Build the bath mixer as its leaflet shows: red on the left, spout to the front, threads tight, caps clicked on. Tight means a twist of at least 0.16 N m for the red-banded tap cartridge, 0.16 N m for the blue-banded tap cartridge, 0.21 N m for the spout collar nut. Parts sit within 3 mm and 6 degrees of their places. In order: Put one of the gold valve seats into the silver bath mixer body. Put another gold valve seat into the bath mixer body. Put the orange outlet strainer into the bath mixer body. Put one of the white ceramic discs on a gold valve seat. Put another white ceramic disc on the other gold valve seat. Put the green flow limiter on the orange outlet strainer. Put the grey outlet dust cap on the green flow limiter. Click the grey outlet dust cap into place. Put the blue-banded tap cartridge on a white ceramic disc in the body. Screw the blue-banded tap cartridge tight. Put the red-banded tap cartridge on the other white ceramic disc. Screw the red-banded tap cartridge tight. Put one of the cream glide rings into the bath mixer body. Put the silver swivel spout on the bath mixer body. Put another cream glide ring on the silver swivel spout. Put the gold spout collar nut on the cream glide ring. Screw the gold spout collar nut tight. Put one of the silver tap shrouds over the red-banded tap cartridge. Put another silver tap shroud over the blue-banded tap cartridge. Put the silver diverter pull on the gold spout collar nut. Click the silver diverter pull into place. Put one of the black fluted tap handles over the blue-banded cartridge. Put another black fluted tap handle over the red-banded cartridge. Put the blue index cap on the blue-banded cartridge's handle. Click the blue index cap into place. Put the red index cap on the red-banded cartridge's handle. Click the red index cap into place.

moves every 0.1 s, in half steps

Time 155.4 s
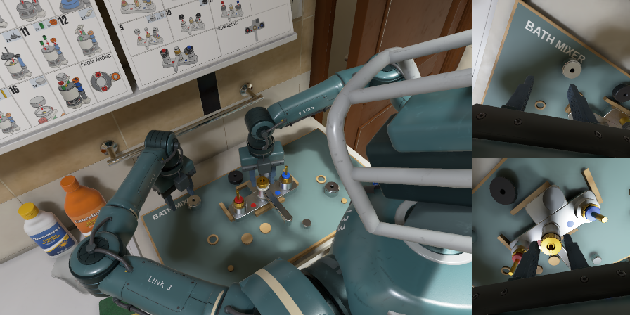C546 R503684400500600500597500523041e575612411 L446686387501600499568500574056e433626313

R500500500500392500500
R500500500500392500500
R500500500500392500500e497502499
R500500500502392499500
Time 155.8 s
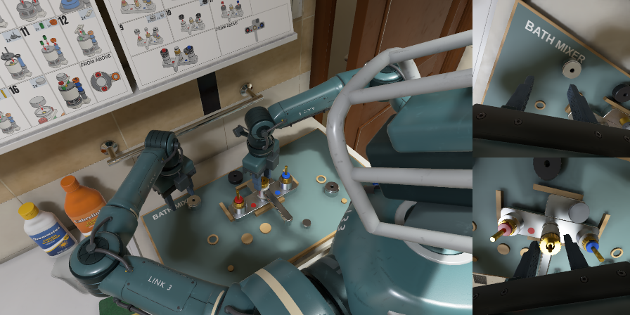C546 R503684400500600500550500587041e575614411 L446686387501600499568500574056e433627313

R499500498502400499500
R499500498500438500500
R498500501500478500500
hold
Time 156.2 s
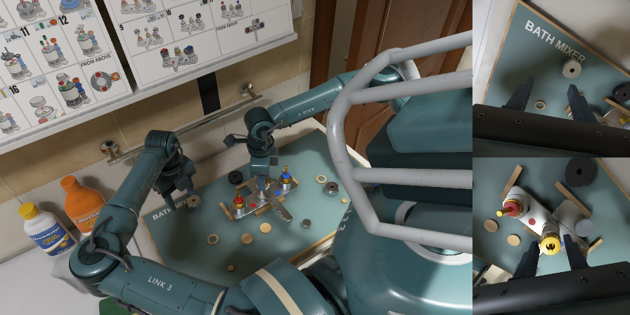C546 R503684400501600500513500599041e575615411 L446686387501600499568500574056e433627313

hold
R500500500500502500460
hold
hold
